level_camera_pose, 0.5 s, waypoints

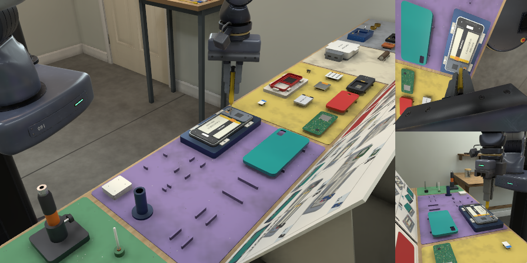R 77 350 717, 0 100 0, -99 0 12, 11. Base. Camera 449, -1 55 83, 100 1 0
R519588429500600500401500512011 B500500500

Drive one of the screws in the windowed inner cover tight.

R520588429500600500472500596000
